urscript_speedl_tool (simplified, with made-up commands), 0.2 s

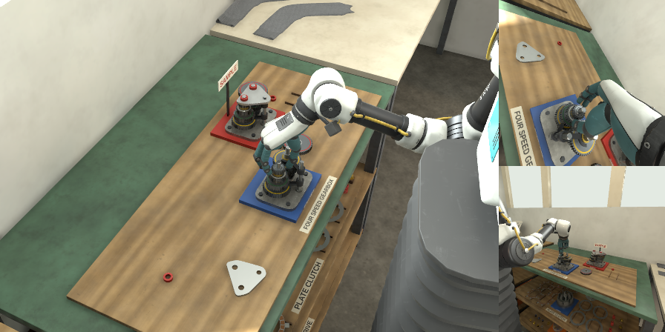R 73 954 964, 0 100 0, -97 0 -24, 35, tips 14 22 124, 24 72 126, 6 72 126, -10 40 61, -22 41 55. Camera 1074, 0 70 71, 100 -1 0

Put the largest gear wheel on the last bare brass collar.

speedl(in_tool([0.000, -0.002, -0.036, 0.00, 0.00, 0.00]), a=5)
rq_move(162)
set_thumb([0.002, 0.005, 0.000])
set_index([0.000, 0.000, 0.000])
set_middle([0.000, 0.000, 0.000])
set_ring([0.000, 0.000, 0.000])
set_little([0.001, -0.004, 0.012])
